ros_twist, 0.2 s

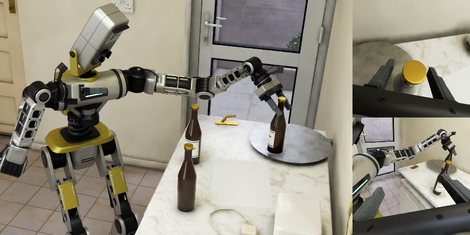R 293 -74 1204, -14 97 -21, 93 20 31, 110. L 573 585 1100, 71 25 -66, 33 -94 0, 64. Camera 1825 -700 1922, -75 48 -45, 52 85 3

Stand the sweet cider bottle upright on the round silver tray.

right_twist: {linear: {x: 0.000, y: 0.000, z: 0.000}, angular: {x: 0.00, y: 0.00, z: 0.00}}
right_gripper: {position: 0.110}
left_twist: {linear: {x: 0.000, y: 0.001, z: 0.002}, angular: {x: 0.00, y: 0.00, z: 0.00}}
left_gripper: {position: 0.073}
